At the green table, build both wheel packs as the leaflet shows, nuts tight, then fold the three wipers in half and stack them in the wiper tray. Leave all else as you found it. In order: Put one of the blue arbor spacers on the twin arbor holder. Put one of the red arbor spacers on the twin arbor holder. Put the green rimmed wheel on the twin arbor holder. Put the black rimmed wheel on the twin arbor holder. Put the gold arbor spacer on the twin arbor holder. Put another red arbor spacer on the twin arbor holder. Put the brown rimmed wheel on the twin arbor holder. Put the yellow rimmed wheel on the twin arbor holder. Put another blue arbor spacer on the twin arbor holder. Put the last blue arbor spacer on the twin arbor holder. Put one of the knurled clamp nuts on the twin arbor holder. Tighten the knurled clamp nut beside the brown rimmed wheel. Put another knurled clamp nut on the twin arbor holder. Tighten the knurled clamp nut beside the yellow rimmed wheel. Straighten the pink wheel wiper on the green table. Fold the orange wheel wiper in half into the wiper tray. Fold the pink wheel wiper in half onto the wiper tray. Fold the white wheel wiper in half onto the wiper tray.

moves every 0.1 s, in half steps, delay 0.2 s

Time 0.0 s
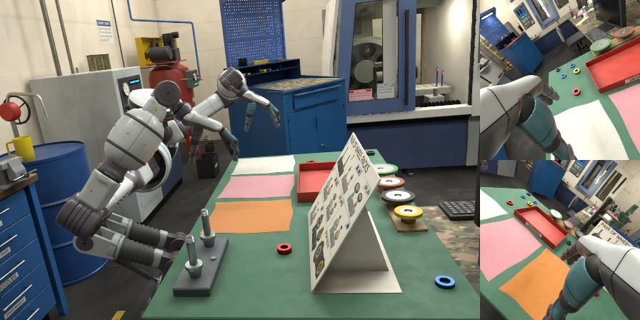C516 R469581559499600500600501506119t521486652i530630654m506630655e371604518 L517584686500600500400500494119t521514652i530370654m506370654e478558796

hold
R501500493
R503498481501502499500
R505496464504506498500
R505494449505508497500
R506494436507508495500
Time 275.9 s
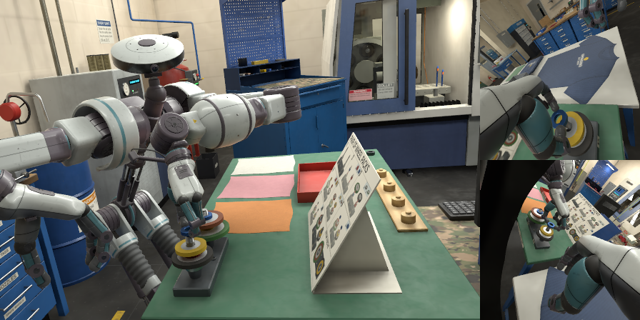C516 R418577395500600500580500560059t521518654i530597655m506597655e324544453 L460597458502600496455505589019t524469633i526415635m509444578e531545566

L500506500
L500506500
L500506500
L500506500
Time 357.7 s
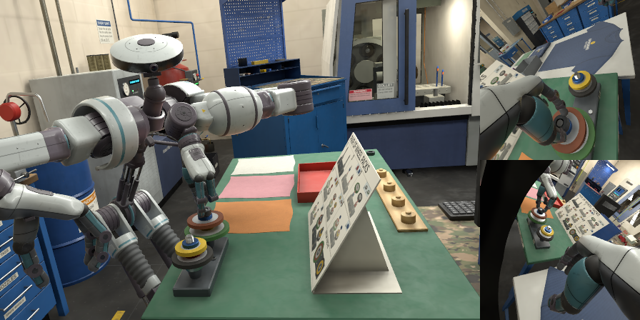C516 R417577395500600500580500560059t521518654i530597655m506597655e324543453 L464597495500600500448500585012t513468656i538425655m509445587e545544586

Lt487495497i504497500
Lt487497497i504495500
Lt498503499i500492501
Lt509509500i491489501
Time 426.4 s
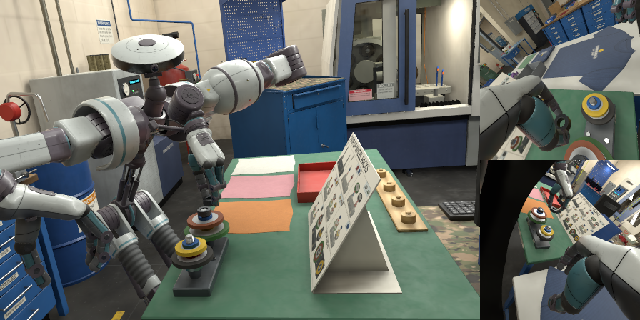C516 R418578395499600500580501560059t521518654i530597655m506597655e324544453 L471584477500600501446499584019t522471653i523418655m509444579e537516583

L461514441497502500500e466530445
L469520454497502500500e476552452
L477526466e484548464
L489528482
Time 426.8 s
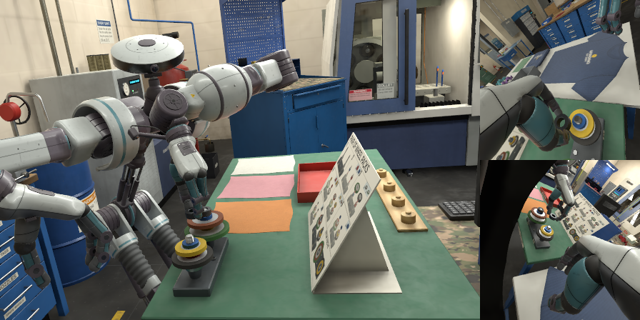C516 R418577395499600500580501560059t521518654i530597655m506597655e324544453 L462585463500600501447499585019t522471653i523418655m509444579e528519570

L497526495
L499518501
hold
L500500500
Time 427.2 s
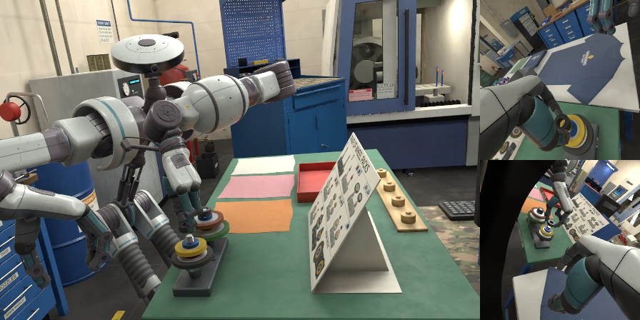C516 R418578395499600500580500560059t521518654i530597655m506597655e324544453 L459591458500600501448499585019t522471653i523418655m509444579e526527565

hold
hold
L504502498
L505504497
L504506498
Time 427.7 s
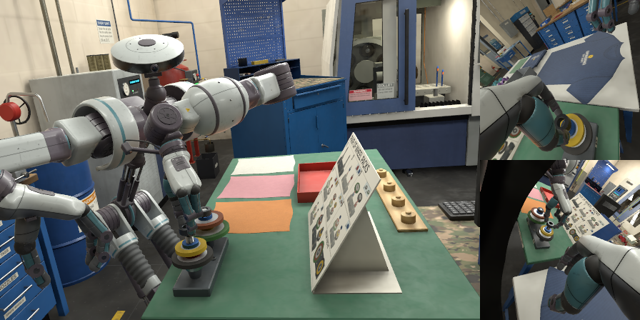C516 R418577395500600500580500560059t521518654i530597655m506597655e324544453 L459592458500600500448500585019t522471653i523418655m509444579e526528565

L501506499
L500506500
L500504500
L499504501
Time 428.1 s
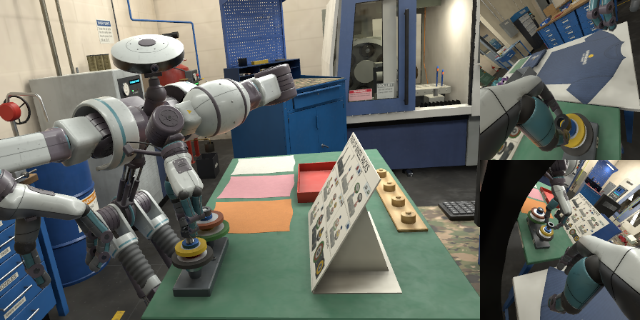C516 R418577395500600500580500560059t521518654i530597655m506597655e324544453 L459593458500600500448500585019t522471653i523418655m509444579e527528565

L500506500
L500506500e500510497
L500506500e503522497
Le505530497
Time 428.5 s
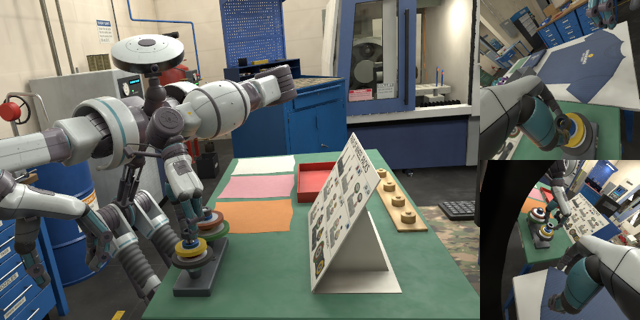C516 R418577395500600500580500560059t521518654i530597655m506597655e324544453 L459594458500600500448500585019t522471653i523418655m509444579e527529564

L501504501e506528500
L501504501e503518497
Re500498500 L500506500e500510497
L499506499
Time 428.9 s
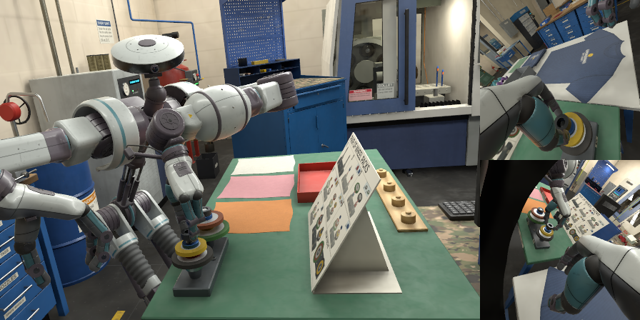C516 R418577395500600500580500560059t521518654i530597655m506597655e324544453 L459595458500600500448500585019t522471653i523418655m509444579e527534564

L501500499
R499508501 L501500501
L500498500
hold
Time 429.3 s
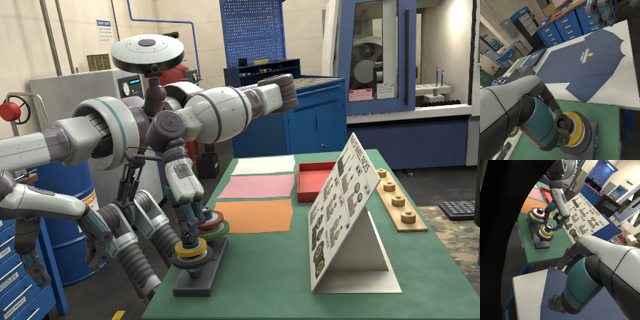C516 R418578396499600500580500560059t521518654i530597655m506597655e324544453 L459596458500600500448500585019t522471653i523419655m509444579e528536564

hold
R499498501
hold
Lt501494499i501505499m500500501
Lt500504500i500496500m500500503
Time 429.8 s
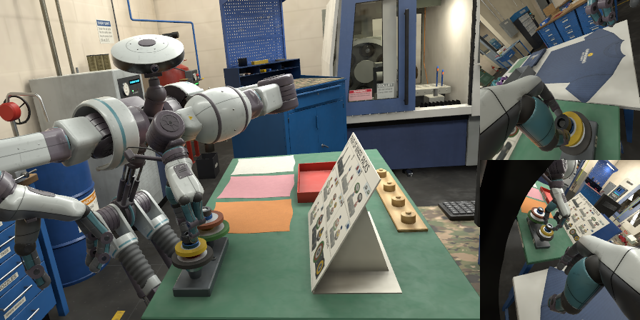C516 R418578395500600500580500560059t521518654i530597655m506597655e324544453 L459596458500600500448500585019t522471653i523419655m509444579e528536564

Lt500505500i500495500
Lm500500503
Lm500500503
hold
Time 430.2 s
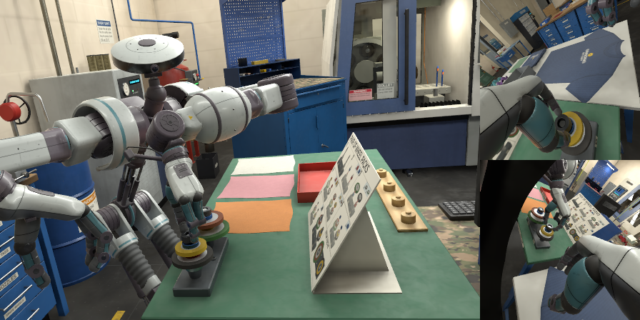C516 R418578396500600500580500560059t521518654i530597655m506597655e324544453 L459596458500600500448500585025t522475653i523415655m509444581e528536564

Lt500499500i500501500m500500502
Lt500495500i500505500m500500502
Lt501489499i501511499
Lt501486498i501514497
Lt498488498i502512497m500500501
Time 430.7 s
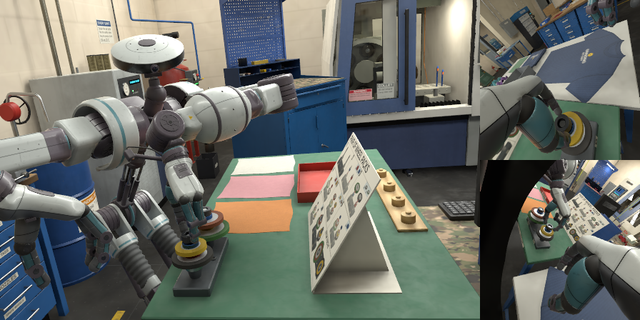C516 R418578396500600500580500560059t521518654i530597655m506597655e324544453 L459596458500600500448500585024t522475653i523415655m509444585e528536564

Lt497488498i503512497
Lt496488498i505512497
Lt495487498i505512497
Lt495486498i506513497
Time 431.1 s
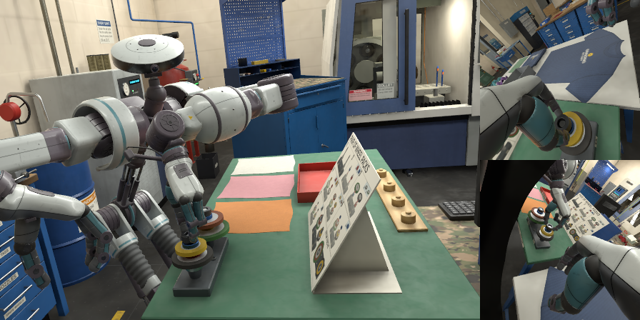C516 R418578396500600500580500560059t521518654i530597655m506597655e324544453 L459596458500600500448500585019t520471653i524419655m509444586e528536564

Lt495485499i506514497m500500501
Lt496484499i505515497
Lt498484499i503515497
Lt500485498i500514496
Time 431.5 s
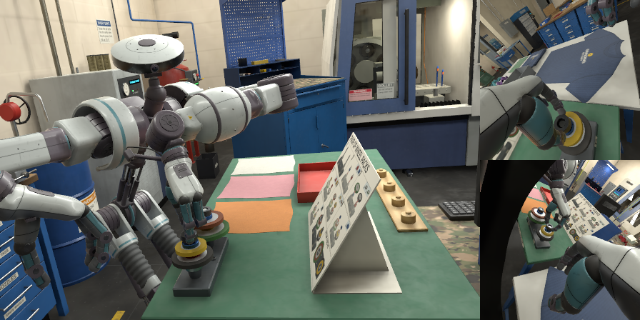C516 R418578396500600500580500560059t521518654i530597655m506597655e324544453 L459596458500600500448500585015t511468653i533421655m509444586e528536564

Lt496498500i503502500
Lt495501500i503499500
Lt496503500i503497500
Lt501505500i499495500
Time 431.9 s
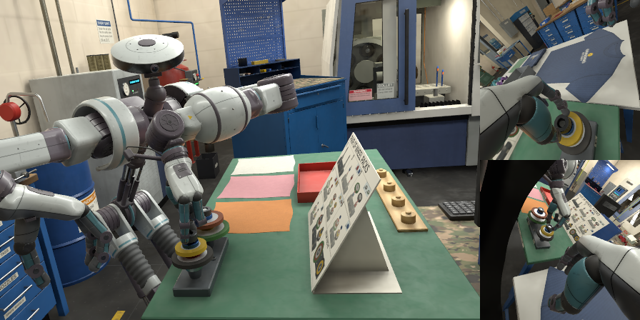C516 R418578396500600500580500560059t521518654i530597655m506597655e324544453 L459596458500600500448500585008t504464653i541426655m509444587e527536564

L500500500t509509500i491492500
R500500500 Lt516509500i484491500
Lt518507500i484494500
Lt512501499i490500499
